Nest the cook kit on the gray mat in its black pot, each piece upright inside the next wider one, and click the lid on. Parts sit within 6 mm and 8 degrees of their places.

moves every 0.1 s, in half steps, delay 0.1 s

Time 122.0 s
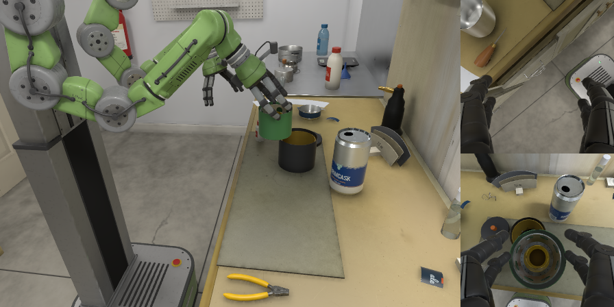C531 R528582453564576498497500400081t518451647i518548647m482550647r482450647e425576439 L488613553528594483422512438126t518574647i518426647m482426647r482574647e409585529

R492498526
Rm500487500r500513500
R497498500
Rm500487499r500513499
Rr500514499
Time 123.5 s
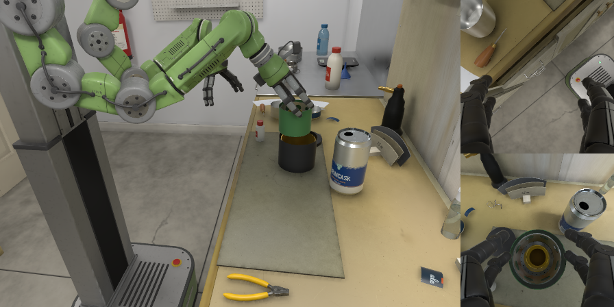C531 R544584458564577500500500400081t518451647i518548647m482550646r482450646e437572442 L488613553528594483422512438126t518574647i518426647m482426647r482574647e409585529

R507522498
R500520497
R497518497m500483500r500517500
R497518497
R497522500
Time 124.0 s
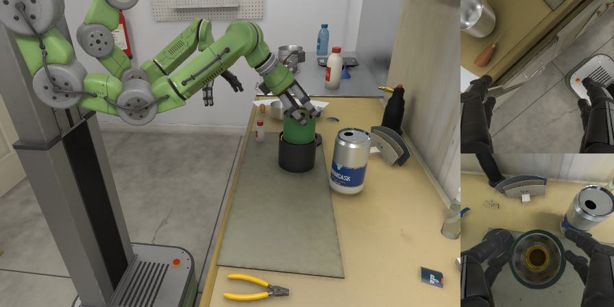C531 R546590457564577500500501400081t518451647i518548647m482550647r482450647e437574442 L488613553528594483422512438126t518574647i518426647m482426647r482574647e409585529

R497530500m500483499
R497536500m500482499
R497540497r500518499
R496538499
R496530499
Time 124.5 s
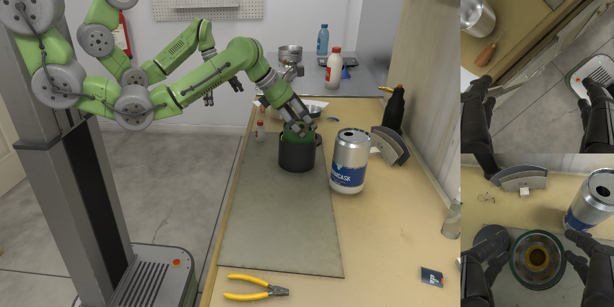C531 R546600457564577500500501400081t518451647i518548647m482550647r482450647e435577441 L488613553528594483422512438126t518574647i518426647m482426647r482574647e409585529

R496520499t500494500i500507500m500489501r500512501
R497508497t500489500i500512500m500495502r500505502
Rm500497502r500503502
Rm500499501r500501501
Rm500500501r500500501
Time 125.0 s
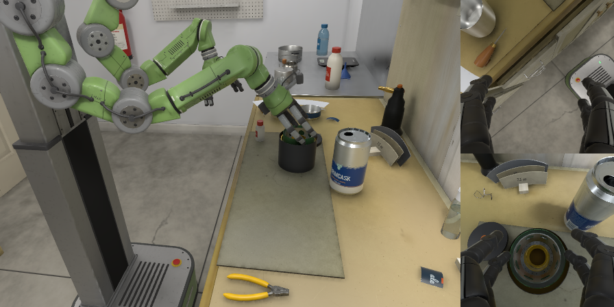C531 R546604457564577500500500400101t518441647i518559647m482551648r482449648e434579441 L488613553528594483422512438126t518574647i518426647m482426647r482574647e409585529

Rm500502500r500499500
Rm500504500r500497500
Rm500505499r500494499
Rm500507499r500493499
Rm500506499
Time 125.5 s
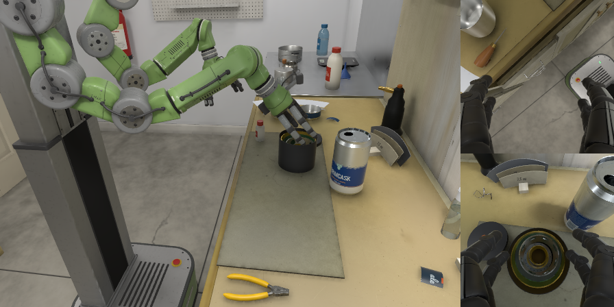C531 R546604457564577500500500400103t518441647i518560647m482555648r482445648e434579441 L488613553528594483422512438126t518574647i518426647m482426647r482574647e409585529

Rr500496499
Rm500502499
hold
hold
R496488502t500504500i500498500m500498500r500502500
R494478506t500509500i500493500m500492500r500507500
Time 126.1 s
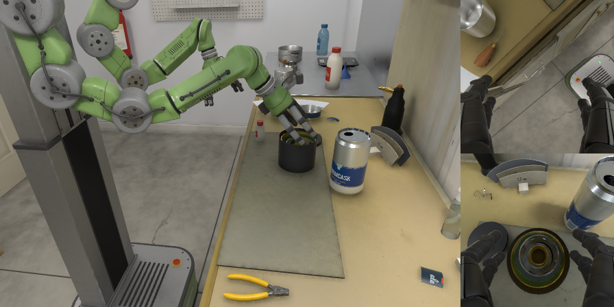C531 R546604457564577500500501400103t518441647i518560647m482559647r482440647e434579441 L488613553528594483422512438126t518574647i518426647m482426647r482574647e409585529

R486476517500498503500t500512500i500489500m500488500r500511500
R477480530i500489500m500488500r500511500
R466488545499496504500t500505500i500489500m500488500r500511500
R460492553500494506500t500503500i500489500m500488500r500511500
R458498556500494506500t500504500i500488500m500488500r500511500
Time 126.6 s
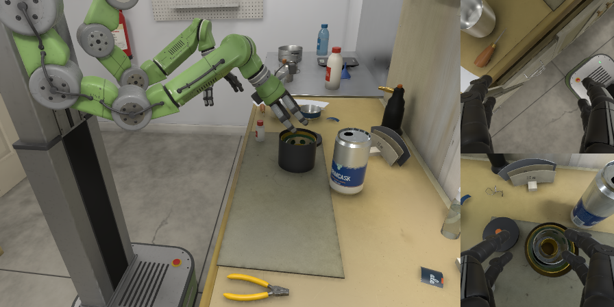C531 R540599466562578502502500400077t518453647i518546647m482544647r482454647e433578443 L488613553528594483422512438126t518574647i518426647m482426647r482574647e409585529

R458502556499494507500t500506500i500489500m500495500r500512500
R458504556499494507500t500508500i500495500m500495500r500505500
R456504558500492508500t500509500i500496500m500496500r500505500
R458502556500492508500t500501499i500496499m500495499r500504499
R459502555500494506500t500505499i500488498m500488498r500512498
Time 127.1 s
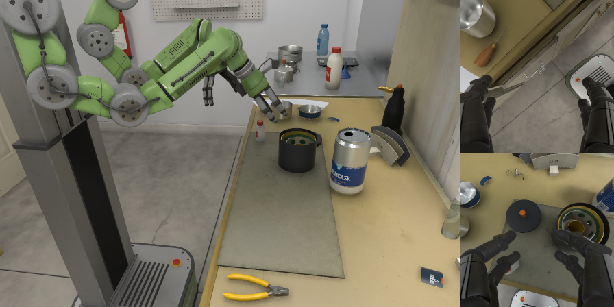C531 R529600482557582505509500400056t518463647i518535647m482534647r482465647e429578448 L488613553528594483422512438126t518574647i518426647m482426647r482574647e409585529

R462502552500494506500t500504500i500499500m500499500r500501500
R464498546500496506500t500507499i500494499m500495499r500506499
R470496538500496503500t500502500i500505501m500505501r500495501
R475496529500498503500
R482496522500498503500
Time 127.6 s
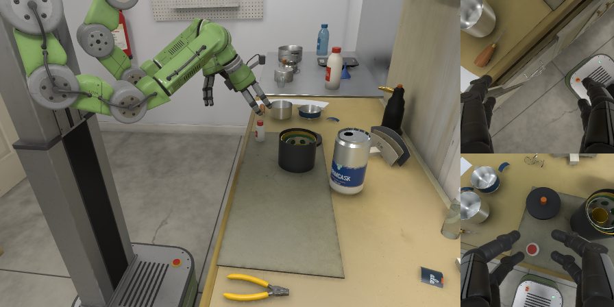C531 R519600495553584507513500401045t518468646i518529646m482530646r482470646e426577452 L488613553528594483422512438126t518574647i518426647m482426647r482574647e409585529

R488496513
R492498506
hold
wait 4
R498498496
hold
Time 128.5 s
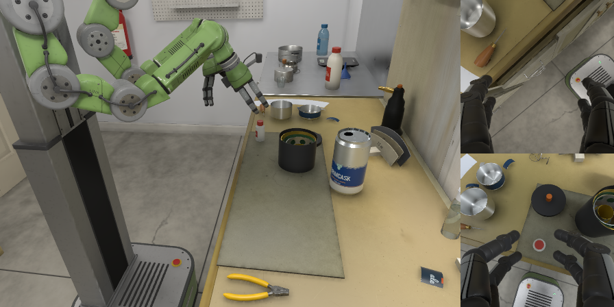C531 R517600497552585507513500401049t518467646i518533647m482532646r482467647e426576453 L488613553528594483422512438126t518574647i518426647m482426647r482574647e409585529

hold
hold
R507514498t500504500i500495500m500495500r500505500
R516530498
R518540498t500504500i500495500m500495500r500505500
R516542498501500499500t500504500i500496500m500496500r500504500
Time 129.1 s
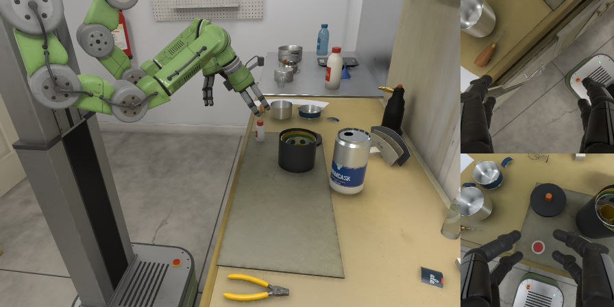C531 R519603497552585507513500401043t518470646i518530647m482530646r482470647e427577453 L488613553528594483422512438126t518574647i518426647m482426647r482574647e409585529

R507536498i500495499m500495499r500505499
R501524499t500501500i500498500m500498500r500502500
R499516499t500505500i500494500m500494500r500507500
R497512497t500511500i500490500m500490500r500511500
R497508497t500511500i500490500m500490500r500510500
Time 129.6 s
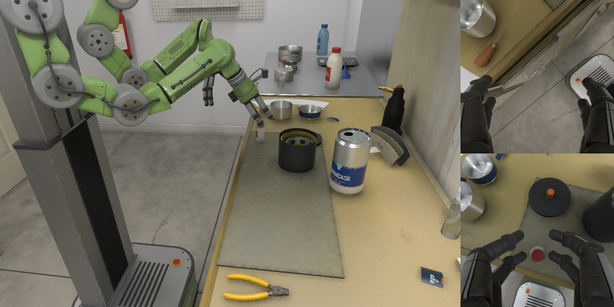C531 R522612497552585507513500401034t518474646i518524646m482524646r482476647e427579453 L488613553528594483422512438126t518574647i518426647m482426647r482574647e409585529

Rt500502500i500495499m500495499r500505499
Rt500501500i500499500m500501500r500501500
Rt500501500i500498499m500498499r500503499
Rt500506499i500493498m500492498r500508498
Rt500509497i500488496m500487496r500513495
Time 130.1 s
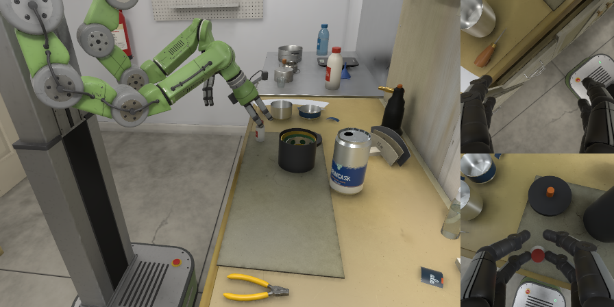C531 R522613497552585507513500401016t518484646i518515646m482518646r482483646e426580452 L488613553528594483422512438126t518574647i518426647m482426647r482574647e409585529

R499496499t500508497i500488496m500486495r500514495
R498482496i500493497
R500466492500502500500i500497499r500513495
R504450476500504500500t500494503i500509504m500498501r500501501
R507436457500506500500m500497501
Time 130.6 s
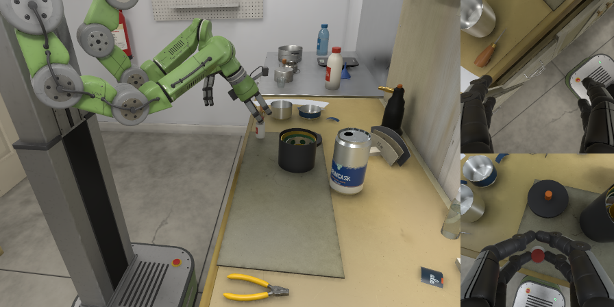C531 R522608496552585507512500401000t518491644i518505643m482516646r482485646e427579452 L488613553528594483422512438126t518574647i518426647m482426647r482574647e409585529

R510432440500510500500
R512434429500512500500r500503499
R514440422500510500500m500496499r500504499
R514444422499510501500i500501500m500495498r500505498
R512454429499510501500
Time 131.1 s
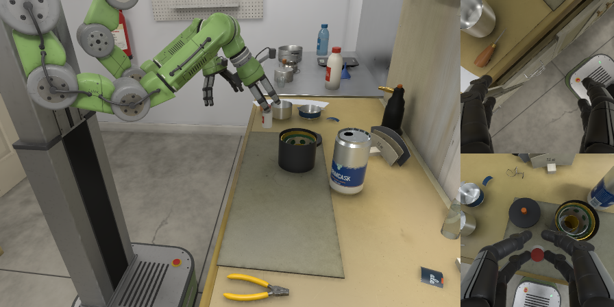C531 R526591478553585503504501400012t518486647i518514646m482517648r482483648e430574449 L488613553528594483422512438126t518574647i518426647m482426647r482574647e409585529

R511464439500508500500r500505498
R507476455m500495498r500506498
R504484470m500494498
R501492484497502500500r500507498
hold
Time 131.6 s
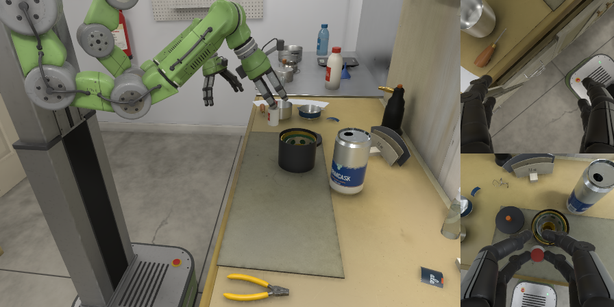C531 R529584465553585500499501400013t518485647i518514646m482516647r482483647e433571445 L488613553528594483422512438126t518574647i518426647m482426647r482574647e409585529

R497498500500500500500m500493497
Rr500508497
hold
R499500499m500493497
Rm500492497r500508497
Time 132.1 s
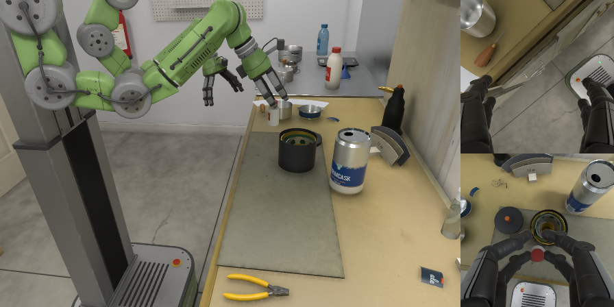C531 R529584465553585500499500400013t518485647i518514646m482516647r482484647e433570445 L488613553528594483422512438126t518574647i518426647m482426647r482574647e409585529

Rr500509497
R500498497m500491497
R515498490
R534498482
R548500476m500490497r500510496
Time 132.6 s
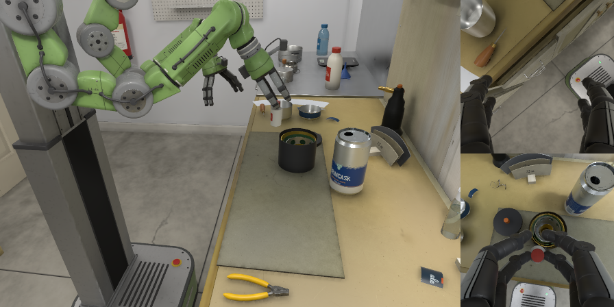C531 R532584464553585500499500400013t518485647i518514646m482516647r482484647e434570445 L488613553528594483422512438126t518574647i518426647m482426647r482574647e409585529

R553502473
R553506473
R548512476m500489497
R529524484r500510497
R512534490500502497500m500488497
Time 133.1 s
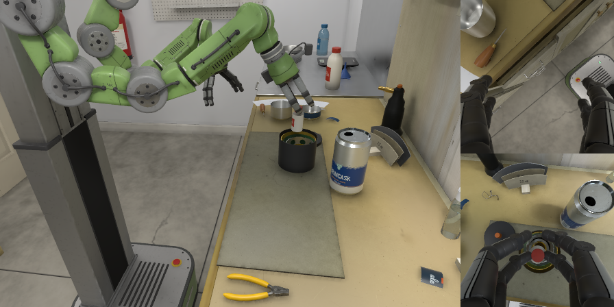C531 R546587458552585500499500400013t518485647i518514646m482516647r482484647e444566443 L488613553528594483422512438126t518574647i518426647m482426647r482574647e409585529

R501540496m500488496r500511496
R499542499
R497540500r500512496
R497536500m500488495
R499534499
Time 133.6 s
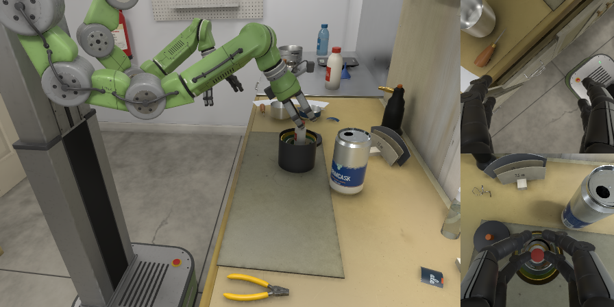C531 R547598457553585499498500400013t518485647i518514646m482516647r482484647e443570443 L488613553528594483422512438126t518574647i518426647m482426647r482574647e409585529

R497532497r500513496
R493526499m500488495r500513495
R489518500m500487495
R484510502r500514495
R482504502
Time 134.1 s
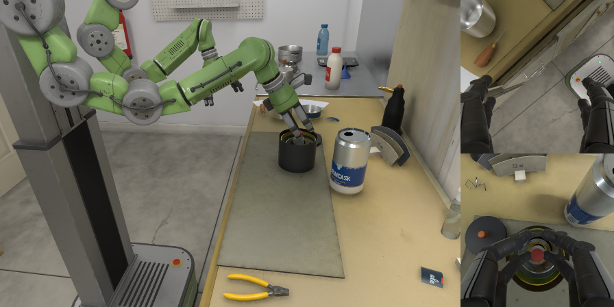C531 R546605457553585499498500400013t518485647i518514646m482516647r482484647e441574442 L488613553528594483422512438126t518574647i518426647m482426647r482574647e409585529

R482502502
R484502502
R496504499m500486494r500515494
R507504496
R514504494
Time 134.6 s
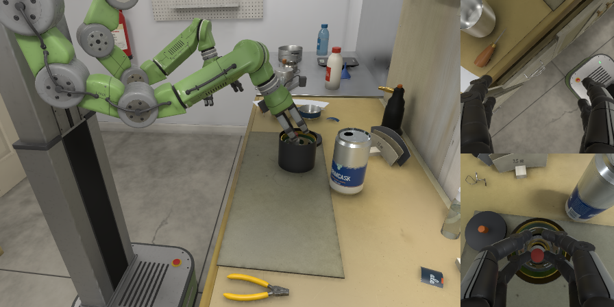C531 R544606458553585499498500400013t518485647i518514646m482515647r482484647e438575442 L488613553528594483422512438126t518574647i518426647m482426647r482574647e409585529

R515506495
R514504497
R508504497r500516494
R499502499m500485494
R489504500
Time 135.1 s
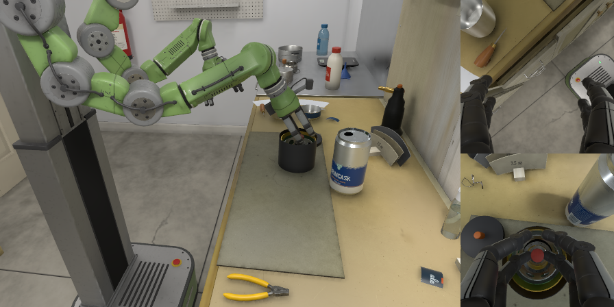C531 R548608457553585499498500400013t518485647i518514646m482516647r482484647e441574442 L488613553528594483422512438126t518574647i518426647m482426647r482574647e409585529

R484504502
R487502502
R494508500r500517493
R501512499t500497500i500503500m500487494r500514494
R503508497t500493500i500508500m500493495r500509495
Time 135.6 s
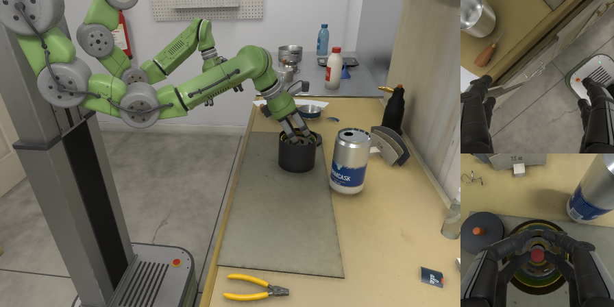C531 R545610457553585499498500400013t518485647i518514646m482516647r482484647e439576442 L488613553528594483422512438126t518574647i518426647m482426647r482574647e409585529

Rt500493500m500494495r500507495
Ri500505500m500494495r500506495
Rm500495497r500504496
Rm500496498r500503498
Rm500497499r500502499
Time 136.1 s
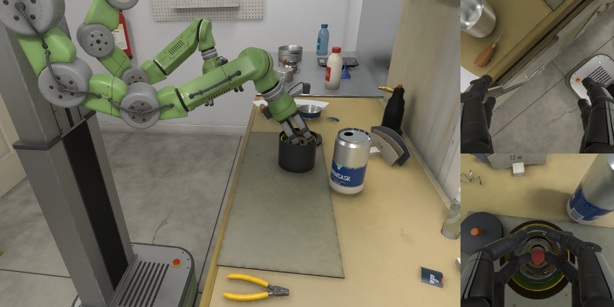C531 R546611457553585499498500400028t518478647i518522646m482517644r482484644e439576442 L488613553528594483422512438126t518574647i518426647m482426647r482574647e409585529

Rm500498499r500502500
Rm500499500r500501500
Rr500500501
Rm500500501r500499501
R497496500m500501501r500498501
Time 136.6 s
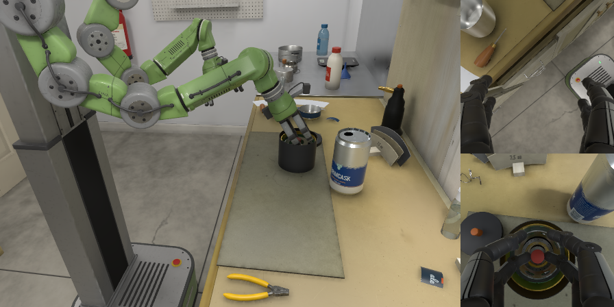C531 R546611457553585499498500400028t518478647i518522646m482517644r482482645e439576442 L488613553528594483422512438126t518574647i518426647m482426647r482574647e409585529

R497482500m500502501r500498501
R497466500i500501500m500504501r500496501
R500456503m500504501
R502456510
R511464535500498497500
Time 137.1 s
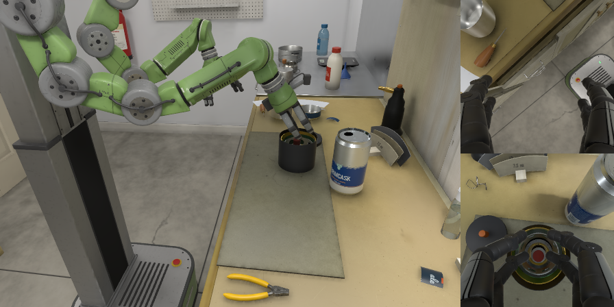C531 R546604458553585499498500400028t518478647i518522647m482521646r482479646e440574442 L488613553528594483422512438126t518574647i518426647m482426647r482574647e409585529

R520474560501498493500
R525490579500498492500
R528504587500498489500
R528518587500498489500
R525528584501498490500
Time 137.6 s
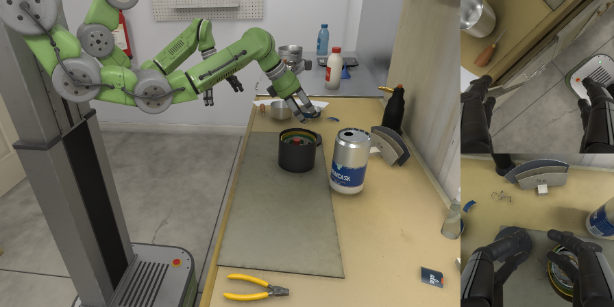C531 R553601477559581500500500400029t518478647i518523647m482522646r482478646e445570450 L488613553528594483422512438126t518574647i518426647m482426647r482574647e409585529

R520532572501498490500
R517532555503498491500
R511526538503498494500
R503518523501498496500
R500508508
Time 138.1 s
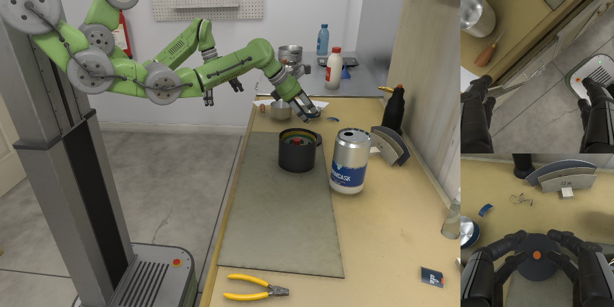C531 R558609493563577501501500400029t518478647i518523647m482522646r482478646e449568458 L488613553528594483422512438126t518574647i518426647m482426647r482574647e409585529

hold
hold
R497500497
R497502497
R498518496
R500534494
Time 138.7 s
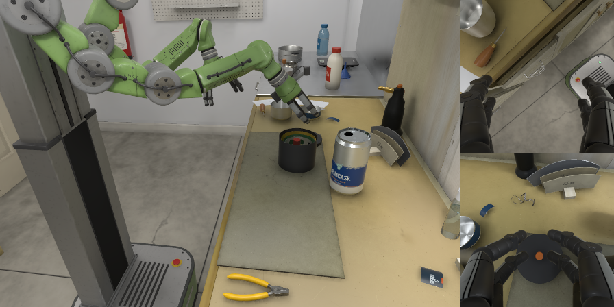C531 R559610494564577501502500400029t518478647i518523647m482522646r482478646e449568459 L488613553528594483422512438126t518574647i518426647m482426647r482574647e409585529

R500544494
R498544496
R498536496
R498526496t500502500i500497500m500498500r500502500
R499518499t500503499i500496499m500497499r500503499
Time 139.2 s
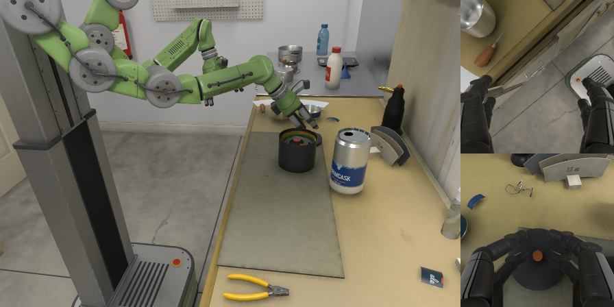C531 R559621493564577501502500400029t518478647i518523647m482522646r482478646e449570459 L488613553528594483422512438126t518574647i518426647m482426647r482574647e409585529

R499512499t500502500i500498500m500499500r500501500
R497506497t500503499i500497499m500497499r500503499
Rm500498500r500502500
Rt500499501i500500501m500500501r500500501
Rt500501501i500499501m500500501r500500501
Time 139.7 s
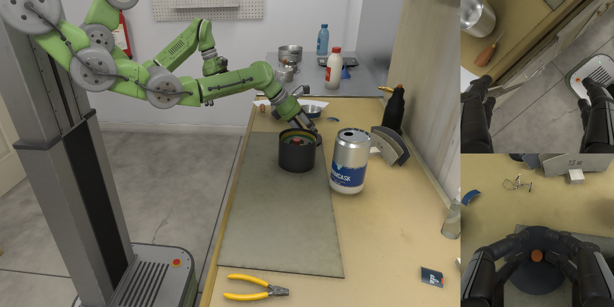C531 R559624493564577501502500400021t518482646i518518646m482519646r482481646e449570459 L488613553528594483422512438126t518574647i518426647m482426647r482574647e409585529

Rt500504501i500497501m500497501r500503501
Rt500505500i500495500m500496500r500505500
Rm500495500r500505500
Rt500503499i500496499m500496499r500504499
Rt500501500i500499500m500498500r500502500
Rm500498500r500502500
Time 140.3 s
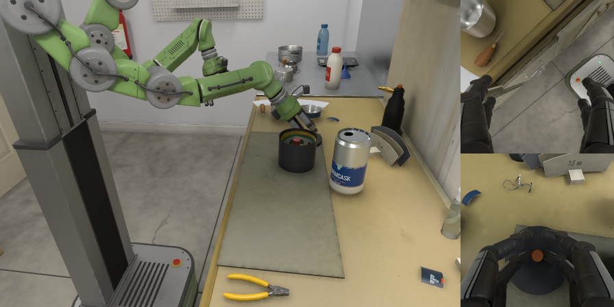C531 R559624493564577501502500400011t518486647i518514646m482516647r482484647e449570459 L488613553528594483422512438126t518574647i518426647m482426647r482574647e409585529

Rt500499500r500503500
Rm500497500
Rr500503499
R499500499m500497499
R499496499r500504499
R499480499m500496499
R497460497
R493434493r500504498
R486414489500502500500m500496498
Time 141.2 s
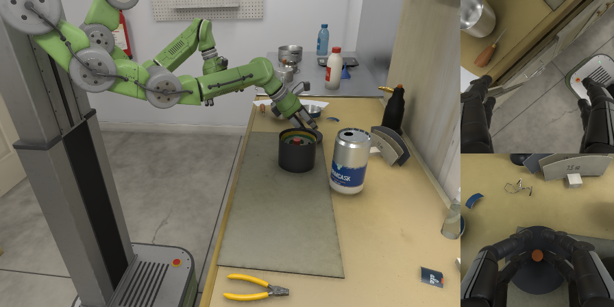C531 R559620493564577501502501400012t518486646i518514647m482515647r482485647e449570458 L488613553528594483422512438126t518574647i518426647m482426647r482574647e409585529

R475404479r500505498
R464406468497502500500m500495498
R451422453
R438442441500502500500r500505498
R426466433
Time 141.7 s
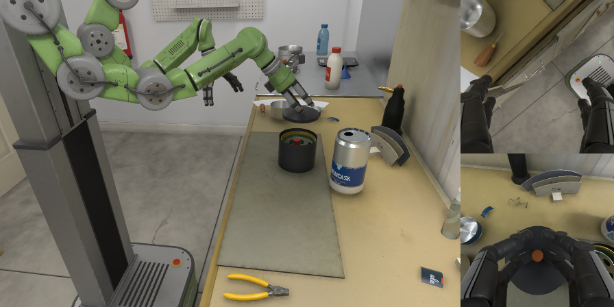C531 R551597486564576500501500400012t518486646i518514647m482515647r482485647e443570455 L488613553528594483422512438126t518574647i518426647m482426647r482574647e409585529

R423484430499502501500
R428500434m500494498r500505498
R439508445499502501500
R455510460r500506498
R472506474
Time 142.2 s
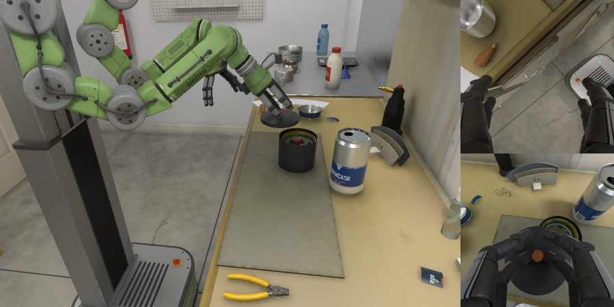C531 R533594469565576500500500400012t518486646i518514647m482515647r482485646e427579444 L488612553528594483422512438126t518574647i518426647m482426647r482574647e409585529

R486504486
hold
R499498499500502500500m500493498
hold
hold
